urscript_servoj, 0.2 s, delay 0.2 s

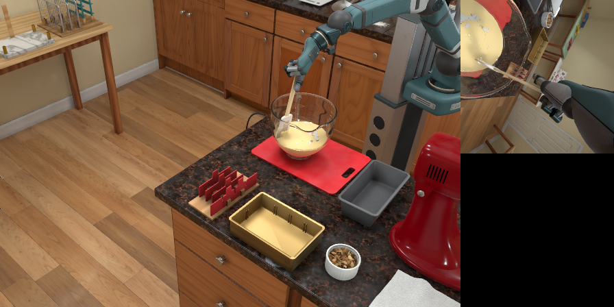R joints 97 33 66 24 -84, -67 -751 1229, -67 -56 -48, 72 -64 -26, 0, tips 65 95 80, 22 45 58, 5 45 54. Torso joints 641. Base. Camera 968 -1634 1915, -66 45 -60, 55 83 1
servoj([1.6961, 0.5775, 1.1466, 0.4141, -1.4744])
rq_move(255)
set_thumb([0.065, 0.095, 0.080])
set_index([0.022, 0.045, 0.058])
set_middle([0.005, 0.045, 0.054])
set_torso([0.641])
set_base([0.000, 0.000, 0.0000])

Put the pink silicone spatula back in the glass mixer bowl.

servoj([1.6459, 0.5529, 1.2440, 0.3752, -1.3405])
set_index([0.023, 0.046, 0.057])
set_middle([0.005, 0.046, 0.052])
set_base([0.000, 0.000, 0.0002])
